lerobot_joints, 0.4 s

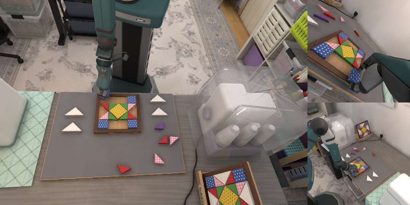R joints -4 43 136 -36 -8, 474 41 56, 1 -8 -100, 98 18 0, 24, tips 15 19 124, 14 72 126, 7 44 69. Torso joints 642. Base. Camera 936 280 782, -56 -1 -83, -23 96 14
{"j1.pos": -4.2, "j2.pos": 43.2, "j3.pos": 135.9, "j4.pos": -36.1, "j5.pos": -7.6, "grip.pos": 25, "thumb_x.pos": 14.7, "thumb_y.pos": 19.1, "thumb_z.pos": 124.3, "index_x.pos": 14.4, "index_y.pos": 72.0, "index_z.pos": 125.6, "middle_x.pos": 6.8, "middle_y.pos": 43.8, "middle_z.pos": 69.1, "t1.pos": 641.5, "forward.pos": 0.0, "left.pos": 0.0, "turn_left.pos": 0.0}

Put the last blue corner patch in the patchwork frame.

{"j1.pos": -4.3, "j2.pos": 43.8, "j3.pos": 135.5, "j4.pos": -36.5, "j5.pos": -7.8, "grip.pos": 10, "thumb_x.pos": 15.2, "thumb_y.pos": 24.7, "thumb_z.pos": 123.7, "index_x.pos": 15.0, "index_y.pos": 66.5, "index_z.pos": 124.8, "middle_x.pos": 6.7, "middle_y.pos": 43.8, "middle_z.pos": 69.6, "t1.pos": 641.5, "forward.pos": 0.2, "left.pos": 0.0, "turn_left.pos": 0.0}
